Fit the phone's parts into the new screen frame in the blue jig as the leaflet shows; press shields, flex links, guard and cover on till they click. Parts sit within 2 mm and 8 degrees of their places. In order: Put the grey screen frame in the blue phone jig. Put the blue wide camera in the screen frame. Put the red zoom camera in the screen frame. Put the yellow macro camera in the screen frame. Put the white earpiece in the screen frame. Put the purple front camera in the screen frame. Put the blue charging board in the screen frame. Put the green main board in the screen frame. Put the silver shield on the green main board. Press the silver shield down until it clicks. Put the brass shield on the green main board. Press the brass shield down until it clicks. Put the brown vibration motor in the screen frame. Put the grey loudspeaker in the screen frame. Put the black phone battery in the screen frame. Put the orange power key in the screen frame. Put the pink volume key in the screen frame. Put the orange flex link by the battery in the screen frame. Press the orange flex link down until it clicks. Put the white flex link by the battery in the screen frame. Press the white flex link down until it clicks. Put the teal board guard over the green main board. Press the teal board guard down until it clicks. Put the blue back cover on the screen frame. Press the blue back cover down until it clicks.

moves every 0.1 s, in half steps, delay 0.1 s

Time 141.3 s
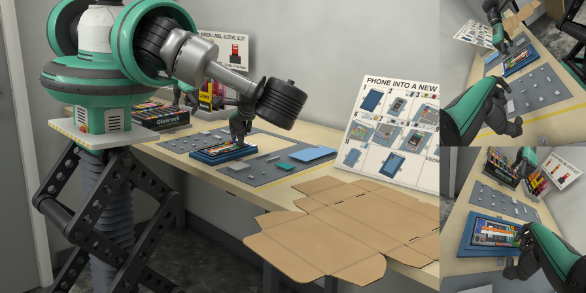C518 R513617606498600504483495598023t517520607i516573607m506543574r490540566l478539559e531557498 L466604666500600500424500565040t515490615i515415616m507456574r491460565l479461559e372528670

R546498465498540502500
R546500465498540502500
R546500467498540500500e494486472
R546504467496540500500
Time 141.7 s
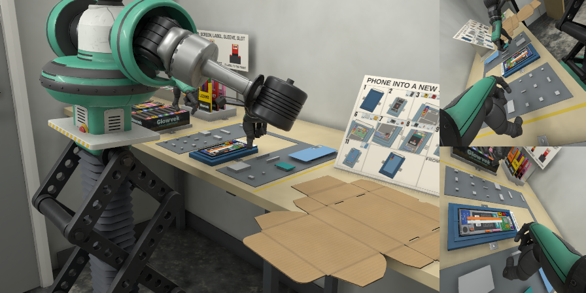C518 R523616599498600504511497599023t517521607i516573607m506543574r490540566l478539559e529555489 L466604666500600500424500565040t515490615i515415616m507456574r491460565l479461559e372528670

R546504467498538500500
R546506467498538500500
R546506465498540500500
R546508467498540500500
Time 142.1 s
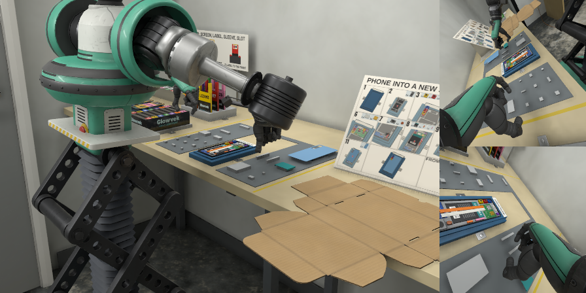C518 R532617592499600503537498593023t517521607i516573607m506543574r490540566l478539559e527553484 L466604666500600500424500565040t515490615i515415616m507456574r491460565l479461559e372528670

R546510467498540500500
R544512467498540500500
R544514467498540500500
R540518470498536500500
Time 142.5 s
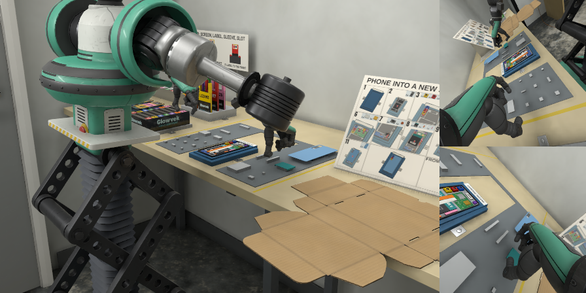C518 R543619584500600502565499576023t517521607i516573607m506543574r490540566l478539559e526553481 L466604666500600500424500565040t515490615i515415616m507456574r491460565l479461559e372528670

R532520476498530500500
R519512487498518500500
R506506494
R500500500
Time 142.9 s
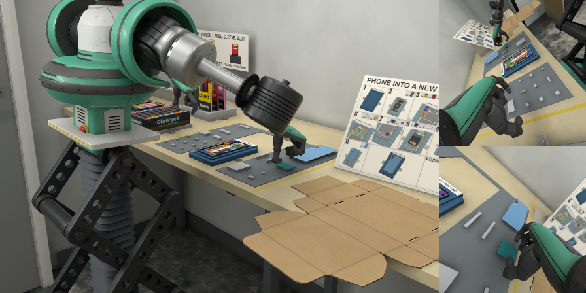C518 R548622580500600500577500564023t517521607i516573607m506543574r490540566l478539559e525554480 L466604666500600500424500565040t515490615i515415616m507456574r491460565l479461559e372528670

hold
R498500500
R498512502500502500500
R496522502498504500500
R496522502
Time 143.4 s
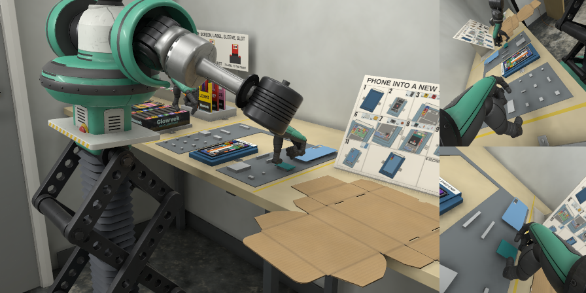C518 R548624580500600500578500563023t517521607i516573607m506543574r490540566l478539559e525555481 L466604666500600500424500565040t515490615i515415616m507456574r491460565l479461559e372528670

R496516502
hold
hold
R500500500
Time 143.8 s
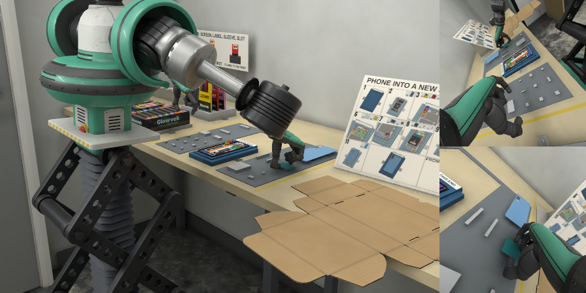C518 R548627580500600499578501562023t517521607i516573607m506543574r490540566l478539559e525557482 L466604666500600500424500565040t515490615i515415616m507456574r491460565l479461559e372528670

Rt500505500i500495501
hold
R500500500i501495500
Rt500499499i500499499
Rt500501499i500497499m500500499r500500499l501500499
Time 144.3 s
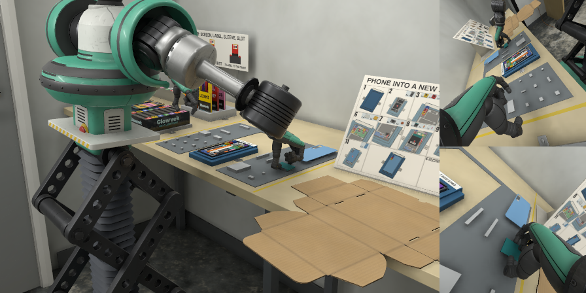C518 R548627580500600499578501562018t517523606i517569608m506543574r490540566l479539559e525557482 L466604666500600500424500565040t515490615i515415616m507456574r491460565l479461559e372528670

Rt500502498i500496498m501500497r500500497l501500497
Rt501504499i501496499
Ri501496499m500500497r500500497
Rm500500497r500500497l500500498
Rt500503499m500500497l500500498
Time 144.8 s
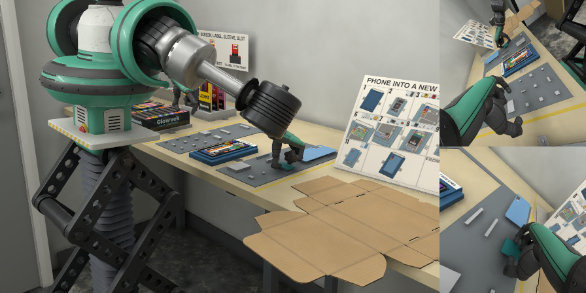C518 R548627580500600499578500562017t517524606i517569607m506543570r491540562l479539556e525557482 L466604666500600500424500565040t515490615i515415616m507456574r491460565l479461559e372528670

Rm500500497r499500497l500500498
R496492504
R489476511m500500497r500501498l500501498
R474466532e511502523
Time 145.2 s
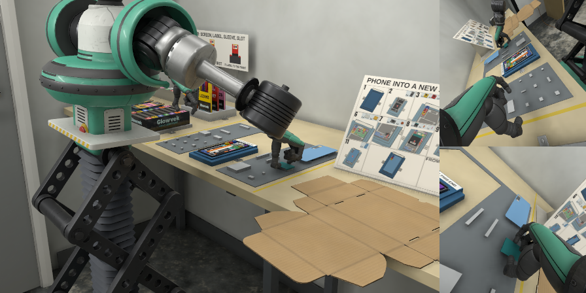C518 R547625581500600499578501562017t517524606i517569608m506543567r490540559l479540554e525557482 L466604666500600500424500565040t515490615i515415616m507456574r491460565l479461559e372528670

R452468559
R435476578m500501499r499501499l500501499
R428486586
R428494588
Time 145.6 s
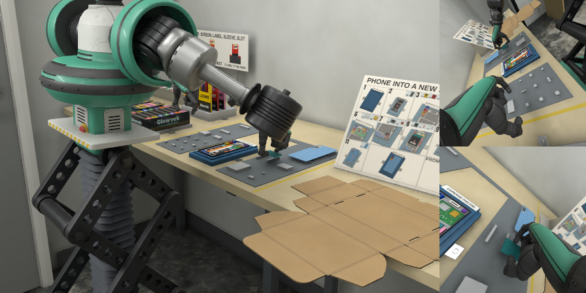C518 R537620593500600499578501562017t517524606i517569608m506544565r490541558l478541552e526561490 L466604666500600500424500565040t515490615i515415616m507456574r491460565l479461559e372528670

R426498588500498500500e494544596
R426500586e490536598
R426504586e484534597
R435506576e479530587
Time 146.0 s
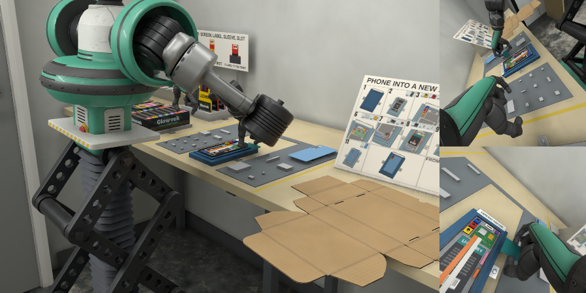C518 R520621612499600499578501563017t517524606i517569608m506544564r490542558l478541552e524572514 L466604666500600500424500565040t515490615i515415616m507456574r491460565l479461559e372528670

R450508559e478522567
R470508536e486512539
hold
R498502502
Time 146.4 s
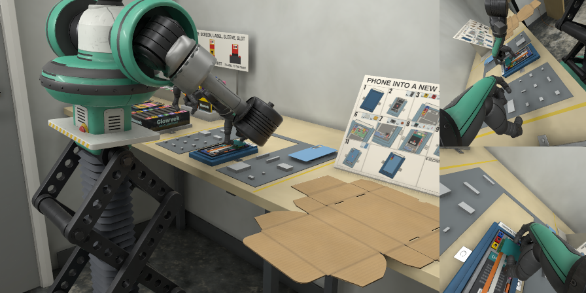C518 R513622621500600499578501563017t517524606i517569608m506544564r490542558l478541552e521574524 L466604666501600500424500565040t515490615i515415616m507456574r491460565l479461559e372528670

hold
hold
R500506500
R500512500i500497499
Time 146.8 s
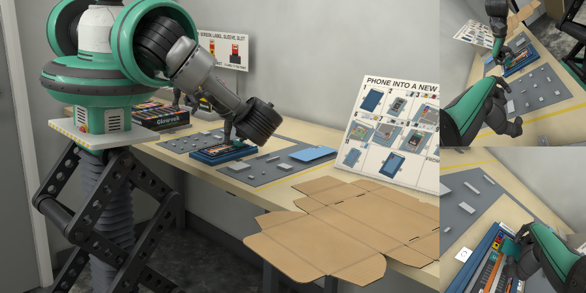C518 R513622621499600499578501563017t517524606i517569608m506544564r490542558l478541552e521575524 L466604666500600500424500565040t515490615i515415616m507456574r491460565l479461559e372528670

R500512500t500501500i500499500
R500506502t500499500i500501500
R500502500500502498500t500498500
Rt500497500i500503500
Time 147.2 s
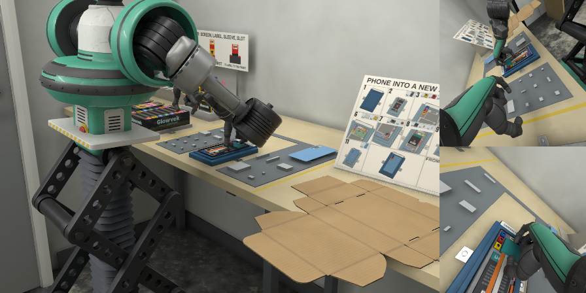C518 R513624621500600499578501563018t517524607i517569608m506544564r490542558l478541552e520575524 L466604666500600500424500565040t515490615i515415616m507456574r491460565l479461559e372528670

R498500500500500500500t500497500i500503500
Ri500503500
R502498500i500503500
R506488504502500498500
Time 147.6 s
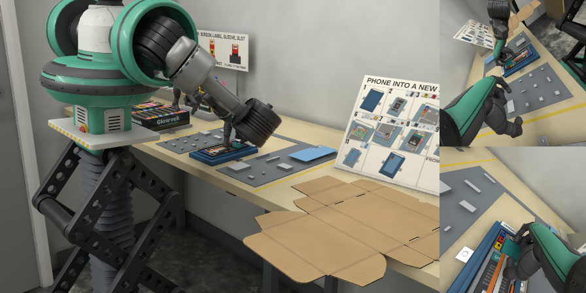C518 R513624621500600499578501562023t517520606i517572607m506544564r490542558l478541552e520575524 L466604666500600500424500565040t515490615i515415616m507456574r491460565l479461559e372528670

R511480511504500494500
R519486521509500491500i499500500m500499504r500500502l500499502
R524500526511500487500m500500506l501497503
R519510519m500500506r500499506l501497504
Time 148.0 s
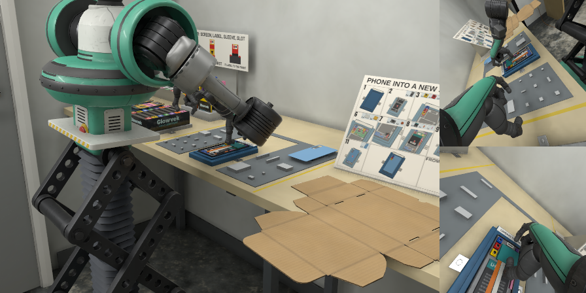C518 R516622624504600503578495562023t517520606i517574607m506544567r490542559l478541553e520575525 L466604666500600500424500565040t515490615i515415616m507456574r491460565l479461559e372528670

R510510507m500500505l501498503
R502512500m500500504r500499505
R500518498r500500502l500500502
R500526498m500500501r500500502
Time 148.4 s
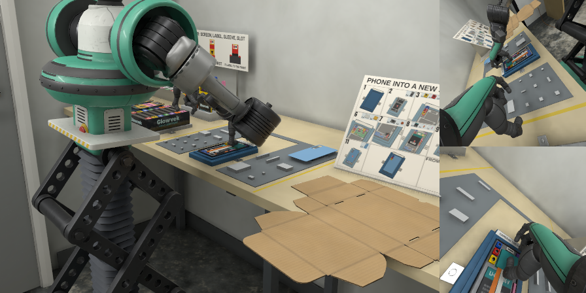C518 R518623626507600505578491562023t516521605i516574607m506544573r490540565l479538557e520575526 L465604666501600500424500565040t515490615i515415616m507456574r491460565l479461559e372528670

R502532498
R504532498l501501501
Rt502498503
R506530498t502497503l500501501
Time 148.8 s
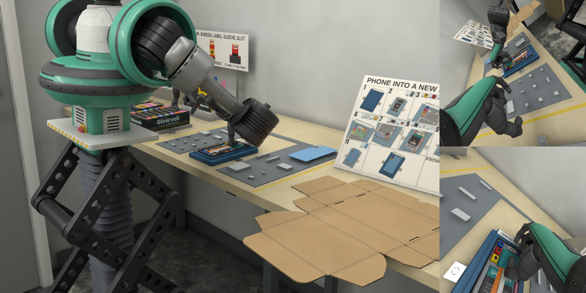C518 R517624626507600506578491562021t515522605i516574607m506544574r490540566l479538559e519576526 L465604665501600501424500565040t515490615i515415616m507456574r491460565l479461559e372528670

Rt503497503
R506526496t503496504
R506510496t504496504
R508490497500498496500t504493504i500503500e508490495
R516472495500488496500t501485508i499508505
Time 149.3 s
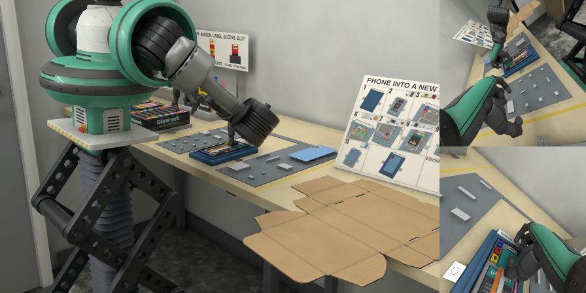C518 R517624626507600505578492562022t517521606i516574607m506544574r490540566l478539559e520575526 L465604666501600500424500565040t515490615i515415616m507456574r491460565l479461559e372529670

R525462492500476494500t498478513i499513513
R535466484498466494500t497486514i499513516m500500501
R539474482498462494500t500490510i500515511
R545484483498462496500t501496505i500509505
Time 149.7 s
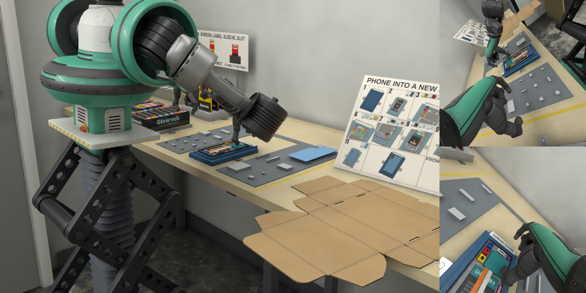C518 R522618625509599505568490573049t516501620i515588621m506544574r490540566l478539559e524571521 L466604666501600500424500565040t515490615i515415616m507456574r491460565l479461559e372528670

R545488485496462496500t500498501
R547492483496462494500t499499500
R547492483496462494500t498499500
R547496481496462496500
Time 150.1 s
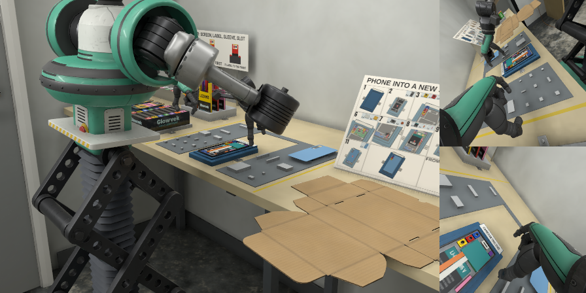C518 R531615622511599506545490589057t516498624i515597625m506544575r490540566l478539559e529563513 L466604666500600500424500565040t515490615i515415616m507456574r491460565l479461559e372528670

R547496483498462496500
R547498483498464494500
R547498483496464494500
R547500483496462494500
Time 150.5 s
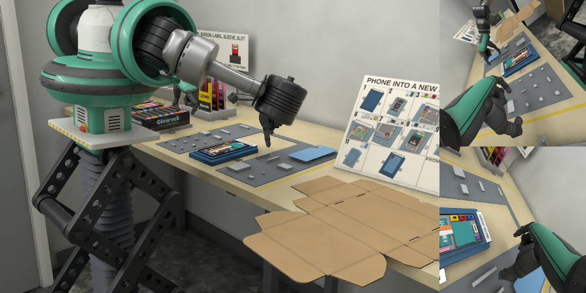C518 R541614618513599507520490598059t515497624i515597625m506544575r490540566l478539559e532557507 L466604666500600500424500565040t515490615i515415616m507456574r491460565l479461559e372528670

R547500483496462496500
R547504481496462496500e510472499
R547502483496462494500
R547504483496462494500
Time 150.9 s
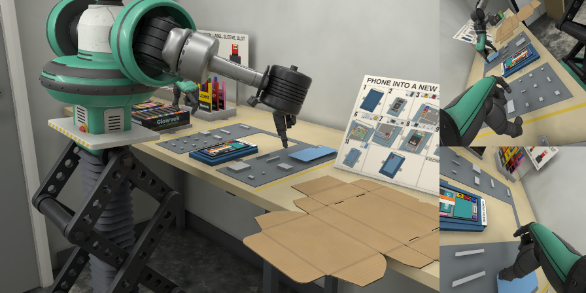C518 R551614615515599508493493599058t515497624i515597625m506544575r490540566l478539559e535551506 L466604666500600500424500565040t515490615i515415616m507456574r491460565l479461559e372528670

R545506483496462494500
R545506483498462494500
R545508483498462494500
R545510483496460494500
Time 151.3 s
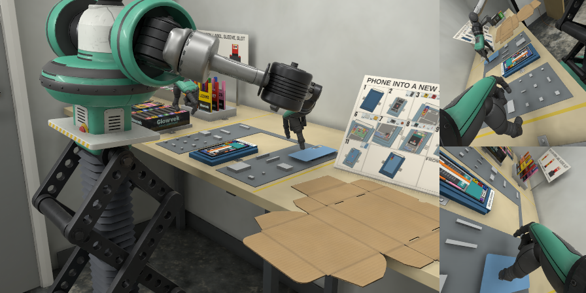C518 R560615611516598511467495594058t515497624i515597625m506544575r490540566l478539559e535550508 L466604666500600500424500565040t515490615i515415616m507456574r491460565l479461559e372528670

R543512485496460494500
R541514487496464494500
R533518488496470496500
R520510493498482498500
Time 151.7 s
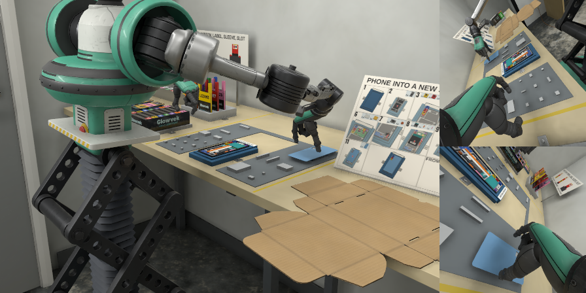C518 R569618608516598513443498582058t515497624i515597625m506544575r490540566l478539559e535553515 L466604666500600500424500565040t515490615i515415616m507456574r491460565l479461559e372528670

hold
R502500498500498498500
hold
hold
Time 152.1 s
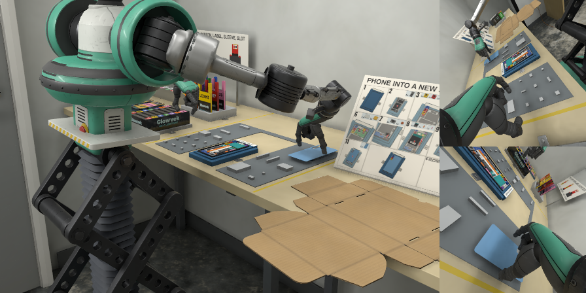C518 R572619607516598514436499577058t515497624i515597625m506544575r490540566l478539559e534553519 L466604666500600500424500565040t515490615i515415616m507456574r491460565l479461559e372528670

R498514500498502502500
R498526500
R498528502498500502500
R500518502
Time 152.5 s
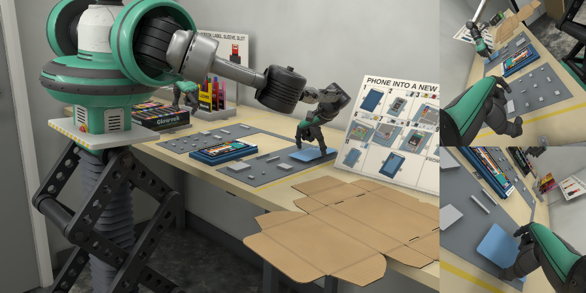C518 R571622607516598513437500577058t515497624i515597625m506544575r490540566l478539559e534554520 L466604666500600500424500565040t515490615i515415616m507456574r491460565l479461559e372528670

hold
hold
hold
Rt500505500i500495500
hold
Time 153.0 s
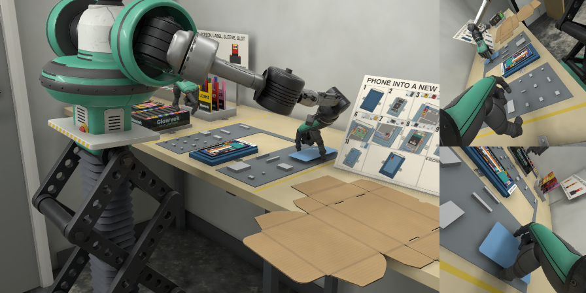C518 R571625607515598513437500577058t515497624i515597625m506544575r490540566l478539559e533555521 L466604666500600500424500565040t515490615i515415616m507456574r491460565l479461559e372528670

Ri500496500
Rt500503500i500497500m500500499
Rt500507501i500493501m500500497r500500497l501500498
Rt500509501i500492501
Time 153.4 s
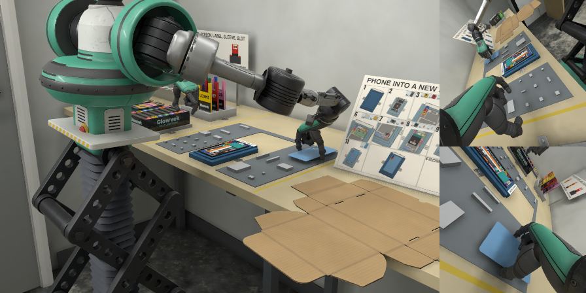C518 R571625607515598513437500577051t515501624i515592625m506544574r490540566l478539559e533555521 L466604666500600500424500565040t515490615i515415616m507456574r491460565l479461559e372528670

Rt500509500i500491500m500500497r500500497l501501497
Rm500500497r500500497
Rm500500497l501501498
Rt501507501i501494501m500500497r500500497l500500498
Rt500505501i500496501m500500497l500500498
R496490500t500503500i500498500m500500497r500501498
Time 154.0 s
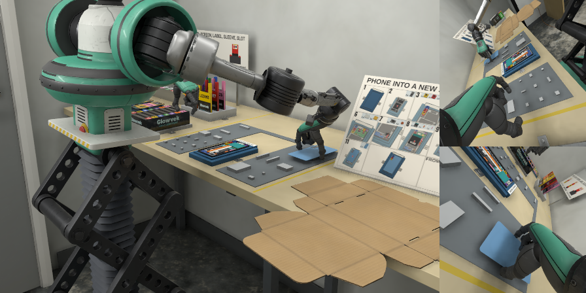C518 R571625607515598513437500577049t515503624i515590625m506544569r490540561l479540555e533555521 L466604666500600500424500565040t515490615i515415616m507456574r491460565l479461559e372528670

R490472499t500504500i500496500m500500499e509484485
R468458502t500508500i500493500l500501499
R435456506t500507501m500500499r500501498
R407464508t500507500r500501499
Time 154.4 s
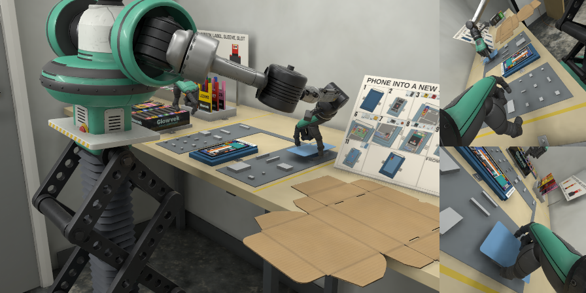C518 R569620608516598513437500577050t515502624i515590625m506544566r490541559l478540554e534553518 L466604666500600500424500565040t515490615i515415616m507456574r491460565l479461559e372528670

R395472509t500505500i500495500m500501500
R391482509t500504500i500496500m500500502r500500502l501499501
R391490511i501497500m500500503l501499502e502490476
R391496511t500503500i501498500m500499503r500499503l501499503
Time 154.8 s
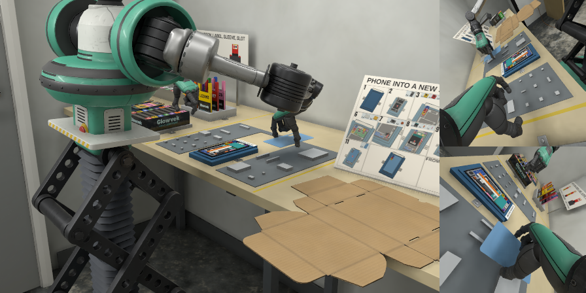C518 R549614609516598513437500577050t515502624i515590625m506544566r490542559l478541553e535551509 L466604666500600500424500565040t515490615i515415616m507456574r491460565l479461559e372528670

R391498511m500500503
R389500511r500499502l500500502
R389504511m500500502r500500502
R391506511t500502500l500500501
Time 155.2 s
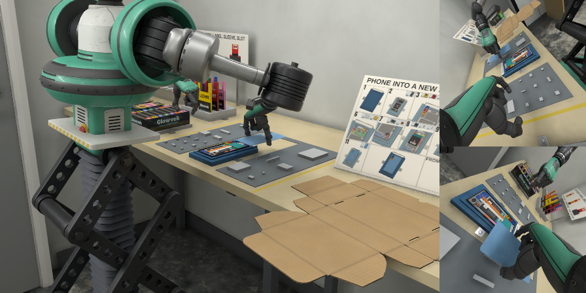C518 R527614612516598513437501577050t515502624i515591625m506544570r490541562l479540556e535550507 L466604666500600500424500565040t515490615i515415616m507456574r491460565l479461559e372528670

R393510509m500500502
R405512508l500499501
R426514505i499498501r500499501e497512522
R454510505
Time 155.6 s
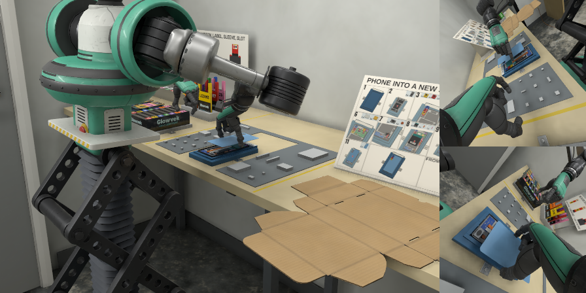C518 R506616614516598513437501577050t515502624i515591625m506544572r490541563l479540557e534554511 L466604666500600500424500565040t515490615i515415616m507456574r491460565l479461559e372528670

hold
hold
hold
Ri501498500
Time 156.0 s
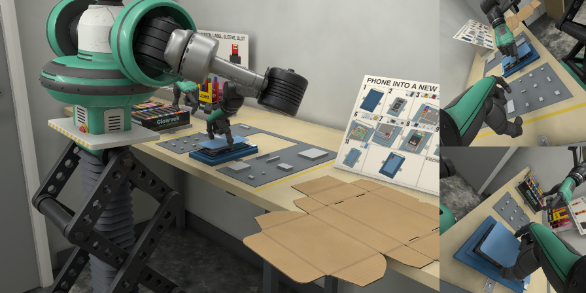C518 R500617615516598513437501577050t515502624i514591626m506544572r490540564l478539558e534554513 L466604666500600500424500565040t515490615i515415616m507456574r491460565l479461559e372528670

hold
R500504500
R498512500502500496500
R498516498
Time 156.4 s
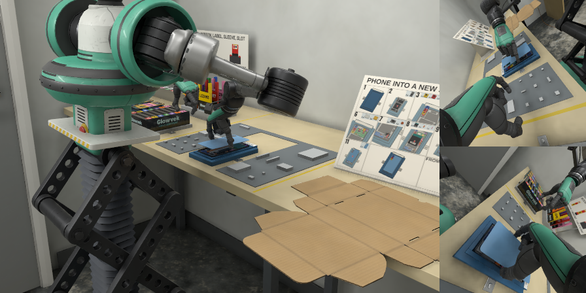C518 R500618615516598513437500577050t515502624i515591625m506544572r490540564l478539558e534555513 L466604666500600500424500565040t515490615i515415616m507456574r491460565l479461559e372528670

R498514498502500496500
R500508500502500498500t500501500i500499500
R500504500t499500500i500499500
Rt500499500i500501500
